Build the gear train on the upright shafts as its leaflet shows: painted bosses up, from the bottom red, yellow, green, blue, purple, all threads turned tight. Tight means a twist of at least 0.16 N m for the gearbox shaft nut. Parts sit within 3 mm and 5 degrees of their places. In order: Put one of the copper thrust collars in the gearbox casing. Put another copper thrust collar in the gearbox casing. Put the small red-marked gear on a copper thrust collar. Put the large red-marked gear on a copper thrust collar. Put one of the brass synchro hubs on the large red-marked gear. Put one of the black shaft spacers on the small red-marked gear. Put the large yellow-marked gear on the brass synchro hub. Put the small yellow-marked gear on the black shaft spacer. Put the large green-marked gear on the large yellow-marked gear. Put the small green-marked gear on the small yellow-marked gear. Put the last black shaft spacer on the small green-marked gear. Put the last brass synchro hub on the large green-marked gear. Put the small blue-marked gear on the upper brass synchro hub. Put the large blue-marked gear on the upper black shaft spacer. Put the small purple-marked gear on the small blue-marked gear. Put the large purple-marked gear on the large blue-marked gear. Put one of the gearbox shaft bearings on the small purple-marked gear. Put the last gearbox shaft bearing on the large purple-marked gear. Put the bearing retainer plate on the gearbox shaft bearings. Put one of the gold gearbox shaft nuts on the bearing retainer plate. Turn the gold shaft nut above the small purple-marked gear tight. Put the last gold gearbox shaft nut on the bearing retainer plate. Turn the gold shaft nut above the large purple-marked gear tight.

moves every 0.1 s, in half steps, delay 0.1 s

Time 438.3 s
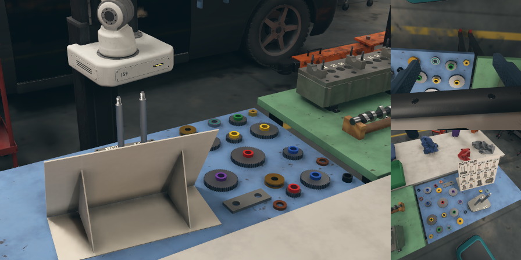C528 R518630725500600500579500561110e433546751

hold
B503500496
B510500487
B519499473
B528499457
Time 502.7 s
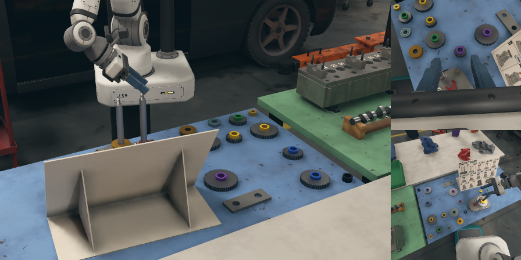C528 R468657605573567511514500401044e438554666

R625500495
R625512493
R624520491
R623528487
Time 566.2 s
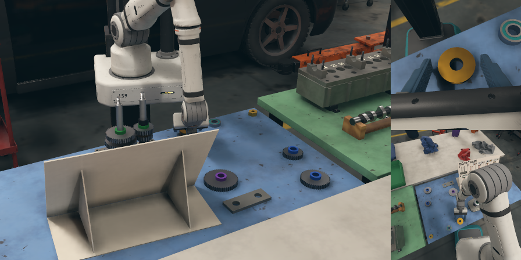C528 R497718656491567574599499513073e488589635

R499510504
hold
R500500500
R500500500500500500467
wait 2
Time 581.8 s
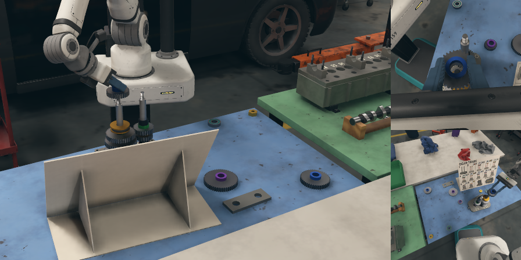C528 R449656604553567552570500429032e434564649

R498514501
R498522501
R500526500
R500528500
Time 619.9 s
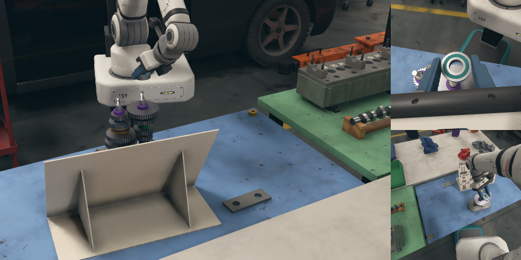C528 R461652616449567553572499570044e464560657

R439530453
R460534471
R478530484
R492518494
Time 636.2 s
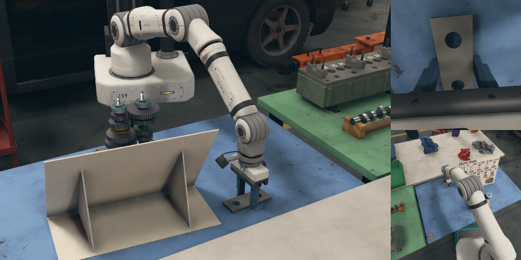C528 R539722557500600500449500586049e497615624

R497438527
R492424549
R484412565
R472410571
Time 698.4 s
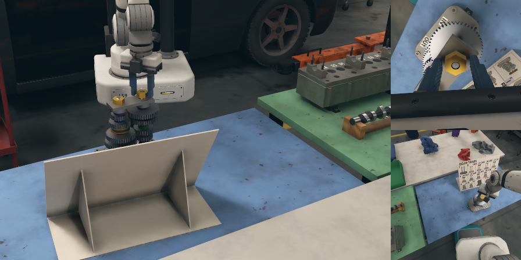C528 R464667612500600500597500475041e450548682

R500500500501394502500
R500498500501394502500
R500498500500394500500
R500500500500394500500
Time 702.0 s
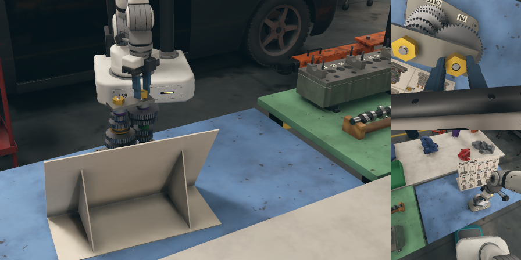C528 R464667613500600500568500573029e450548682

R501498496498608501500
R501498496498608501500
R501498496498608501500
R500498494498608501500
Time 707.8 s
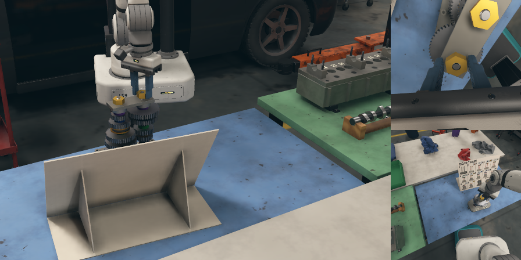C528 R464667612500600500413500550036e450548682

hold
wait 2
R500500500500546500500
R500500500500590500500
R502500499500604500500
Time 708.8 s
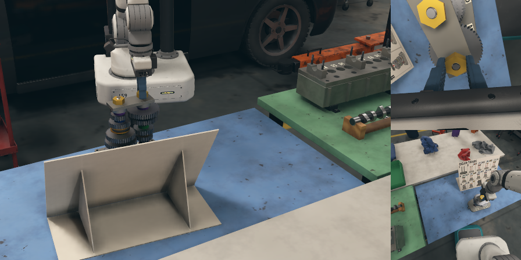C528 R464667612500600500479500598029e450548682

R503500497498606501500
R503500497498606501500
R502500495500606500500
R501500496497606499500
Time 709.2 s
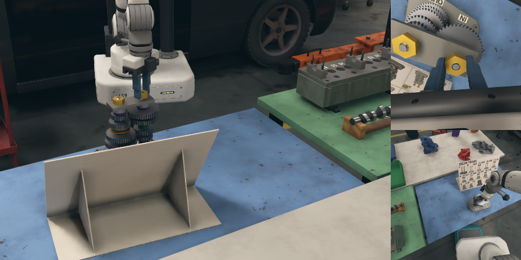C528 R464667613500600500564500577029e450548682

R501500496497606499500
R501500496498606501500
R500500494498606501500
R500500494498606501500
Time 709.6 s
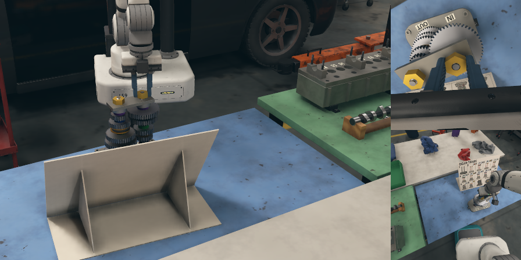C528 R464667613500600500600500508029e450548682

R498500494498606501500
R498500494498606501500
R498500494498606501500
R496500495498606501500
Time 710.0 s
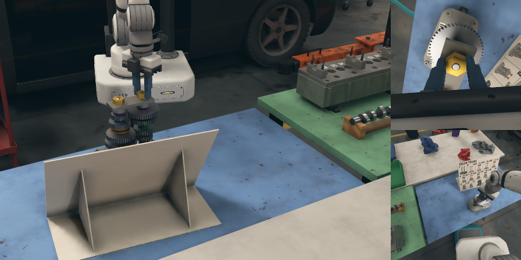C528 R464667613500600501575500433029e450548682

R497500497498606501500
R497500497498606501500
R497500497499606503500
R497500497499606503500
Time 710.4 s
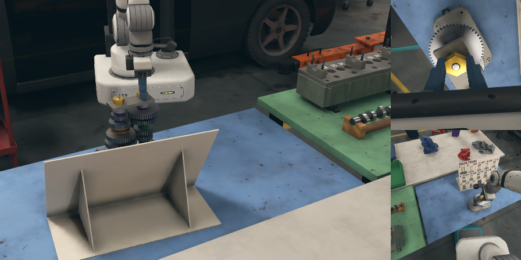C528 R464667612500600500504500400029e450548682

R497500499498606501500
R497500499500606500500
R497500499500600500500
R497500499500562500500
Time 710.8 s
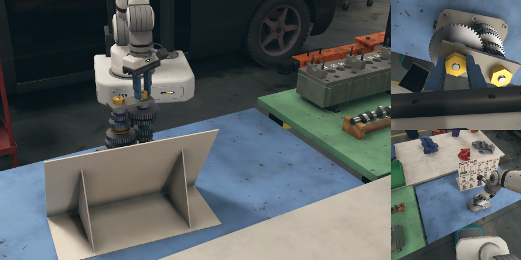C528 R464667612500600501431501428029e450548682

R498500501500522500500
hold
hold
R498500501500498500512
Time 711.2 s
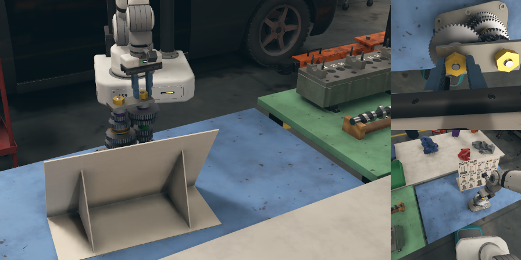C528 R464667612500600500413501450029e450548682

hold
hold
hold
R500500500500492500500
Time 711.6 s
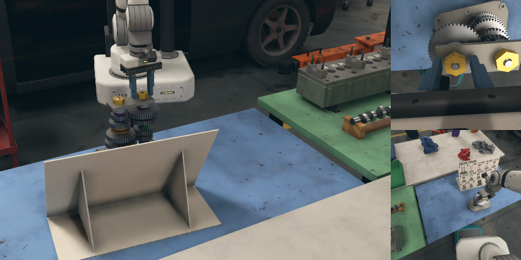C528 R464667612500600500414501450042e450548682

R500500500500456500500
R500500500500416500500
R500500500500398500500
R500500500500394500500
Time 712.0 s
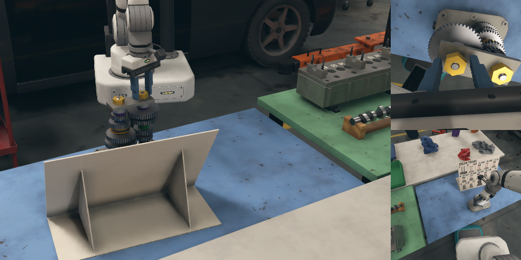C528 R464667612500600500442500418041e450548682

R500500500500394500500
R500500500500394500500
R500498500500394500500
R500498500500394500500
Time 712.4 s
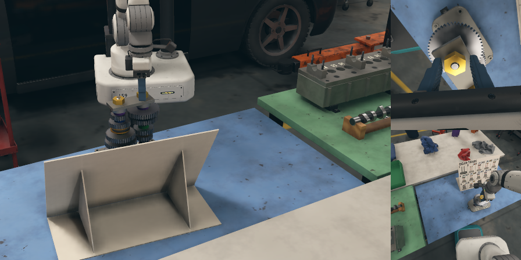C528 R464668612500600500519500402041e450548682

R500500500500394500500
R500500500500394500500
R500500500500394500500
R500500500500394500500
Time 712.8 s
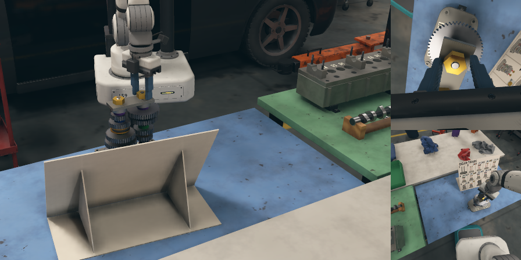C528 R464667612500600500584500446041e450548682

R500500500501394502500
R500500500501394502500
R500500500500394500500
R500500500500394500500
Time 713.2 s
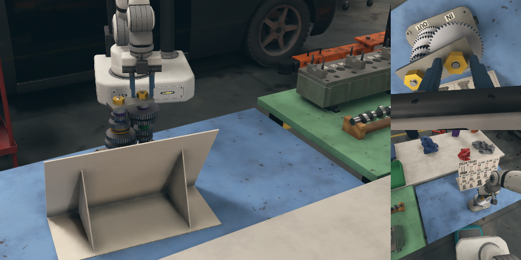C528 R464667612500600500597500523041e450548682

R500498500500394500500
R500500500500394500500
R498500501500394500500
R500500500500394500500
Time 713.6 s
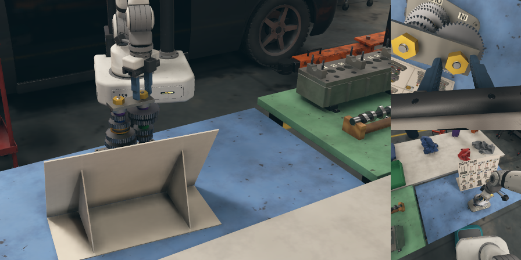C528 R464667612500600500551500586041e450548682

R500500500500394500500
R500500500501394502500
R500500500501394502500
R501498502500394500500
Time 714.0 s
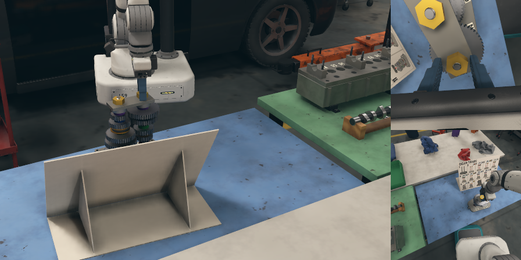C528 R464668612500600500473500596041e450548682

R500498500500394500500
R500500500500402500500
R500500500500438500500
hold
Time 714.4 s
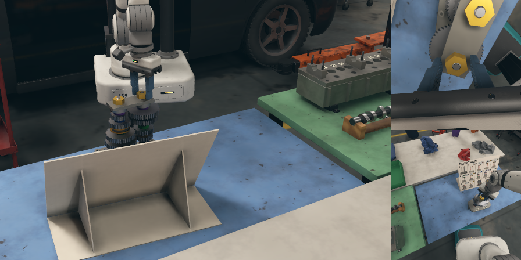C528 R464667612500600500415500553041e450548682

hold
R500500500500500500483
hold
hold
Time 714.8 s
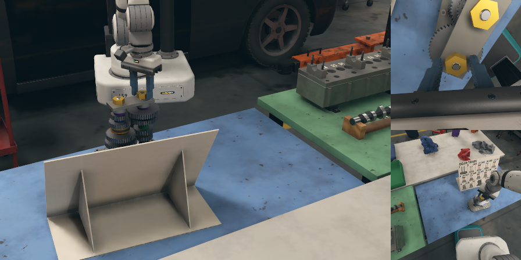C528 R464667612500600500413500549039e450548682

hold
hold
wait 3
R500500500500546500500
R500500500500590500500
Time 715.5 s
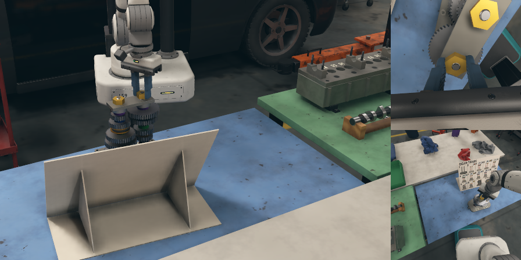C528 R464667612500600500413500549030e450548682

R502500499500604500500
R502500499500606500500
R502500499499606498500
R502500499499606498500
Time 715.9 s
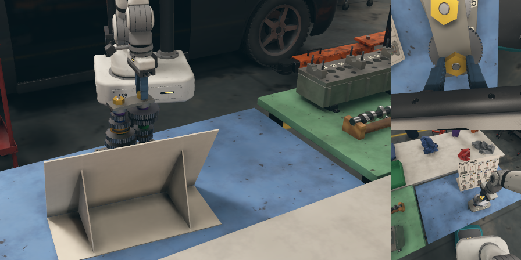C528 R464667612500600500469500595030e450548682

R501500497500606500500
R501500497498606501500
R501500497498606501500
R501500497498606501500
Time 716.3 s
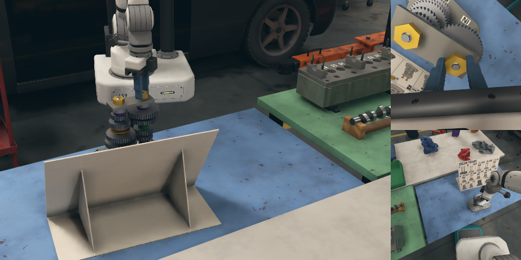C528 R464667613500600500547500588030e450548682

R501500496498606501500
R501500496498606501500
R501500496498606501500
R501500496498606501500
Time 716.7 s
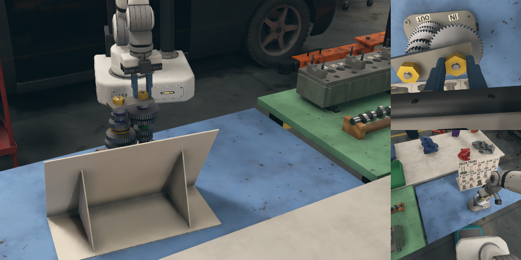C528 R464668613500600500596500528029e450548682

R501500496498606501500
R498500494498606501500
R498500494498606501500
R498500494498606501500
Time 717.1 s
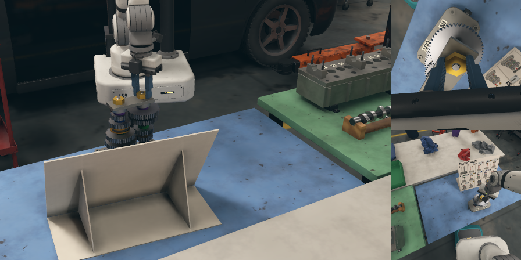C528 R464668613500600501587500450029e450548682

R499500496499606503500
R497500497499606503500
R497500497498606501500
R497500497498606501500
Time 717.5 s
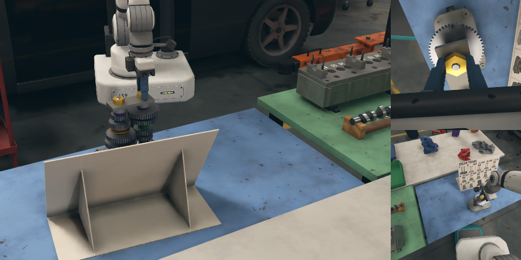C528 R464668613500600500524500403030e450548682

R497500497500606500500
R497500499500606500500
R497500499499606503500
R497500499501600502500
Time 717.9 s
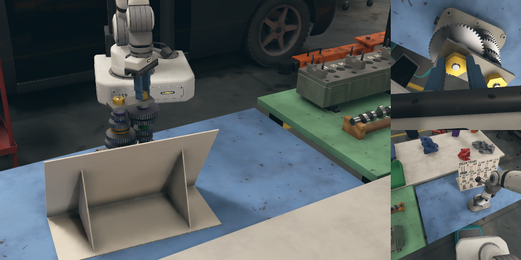C528 R464668612501600500455501410029e450548681

R497500499500562500500
hold
hold
R498500501500500500500
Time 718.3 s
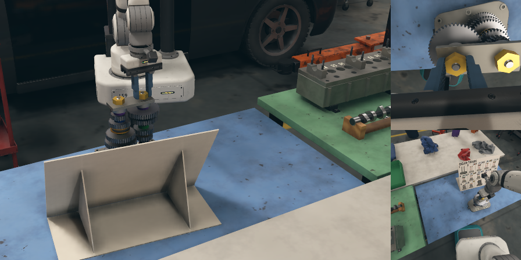C528 R464668612500600500414501449030e450548681

hold
R498500501500500500512
hold
hold
hold
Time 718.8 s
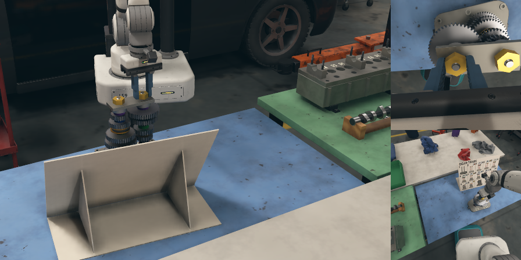C528 R464668612500600500413501450035e450548681

hold
hold
R500500500500492500500
R500500500500454500500
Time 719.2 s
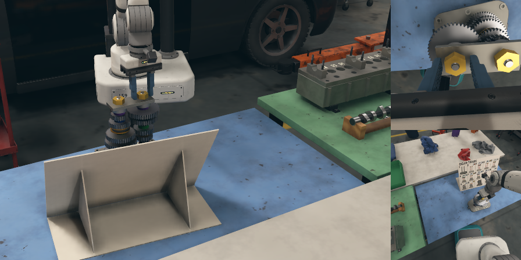C528 R464668612500600500414501449041e450548681

R500498500500414500500
R500498500500398500500
R500500500500394500500
R500500500500394500500
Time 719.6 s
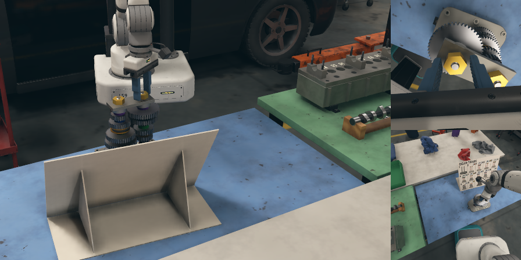C528 R464668612500600500460500408041e450548681

R500500500500394500500
R500500500500394500500
R500500500500394500500
R500500500500394500500
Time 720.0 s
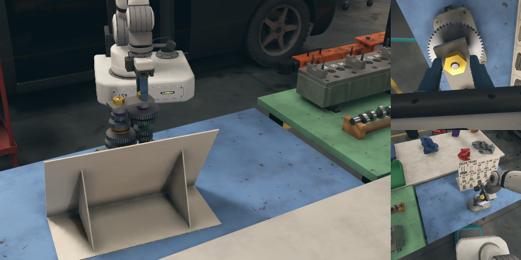C528 R464668612500600500539500408041e450548681

R500500500500394500500
R500500500500394500500
R500500500500394500500
R500500500501394502500
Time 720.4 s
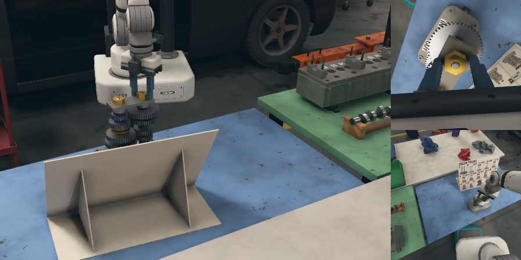C528 R464668612500600500593500464041e450548682

R500498500501394502500
R500498500500394500500
R498500501500394500500
R498500501500394500500
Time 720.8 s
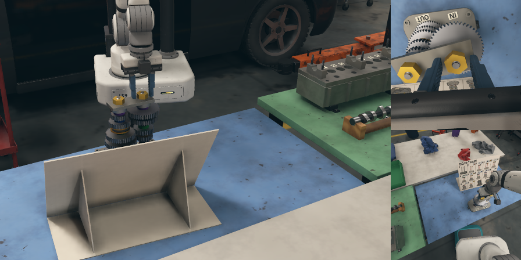C528 R464668612500600500591500542041e450548682

R500500500500394500500
R500500500500394500500
R500500500501394502500
R500500500501394502500
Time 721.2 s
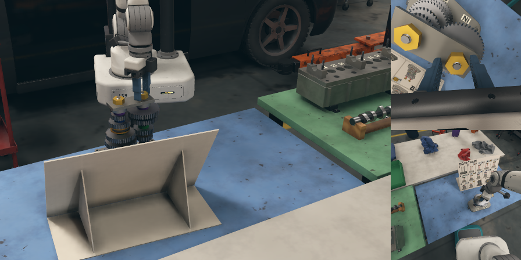C528 R464668612501600500541500591041e450548682

R502500499500394500500
R500500500500394500500
R500498500500394500500
R501498502500394500500
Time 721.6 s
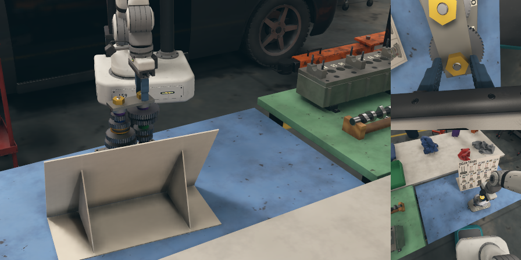C528 R464668612500600500454500589041e450548681

R500500500500402500500
R500500500500438500500
hold
hold
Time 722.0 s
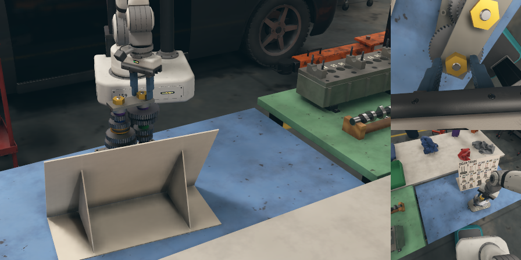C528 R464668612500600500413500549041e450548681

R500500500500500500483
hold
hold
hold
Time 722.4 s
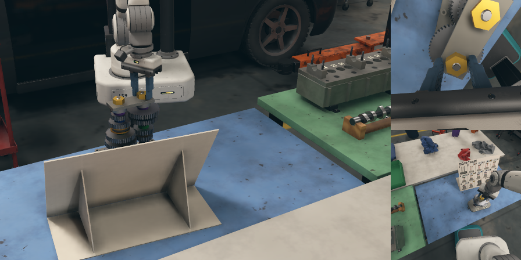C528 R464668612500600500413500549033e450548681

hold
hold
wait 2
R500500500500544500500
R500500500500588500500
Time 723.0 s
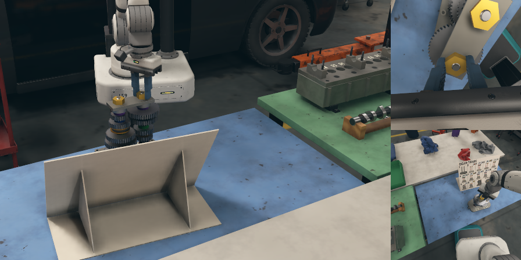C528 R464668612500600500415500553029e450548681

R502500499500602500500
R502500499500602500500
R502500499500604500500
R502500499500604500500
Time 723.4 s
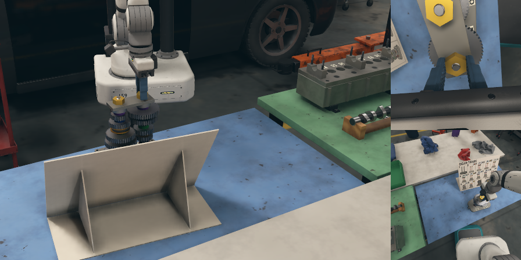C528 R464668612500600500476500597029e450548681

R501500497498602501500
R503500497498602501500
R503500497500604500500
R503500497497604499500
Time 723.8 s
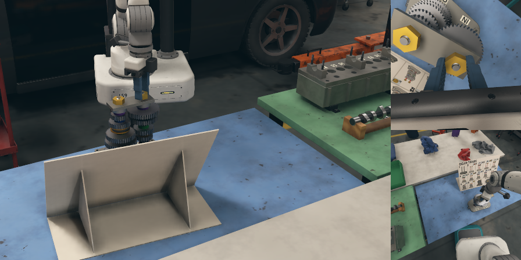C528 R464668613500600500551500586029e450548682

R502500495497604499500
R501500496498602501500
R501500496498602501500
R501500496498604501500
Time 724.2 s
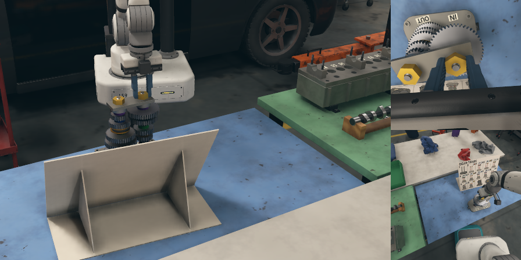C528 R464668613500600500597500525029e450548682

R500500494498604501500
R498500494498602501500
R498500494498602501500
R498500494498600501500
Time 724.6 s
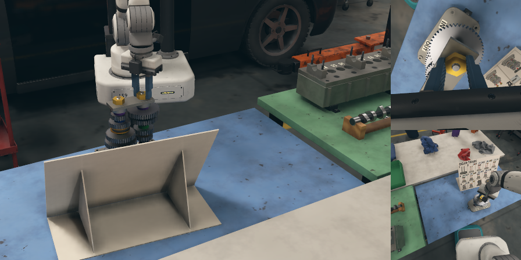C528 R464668613500600501586500450029e450548681

R498500494498582501500
R496500495498562501500
R496500495498544501500
R497500497499530503500
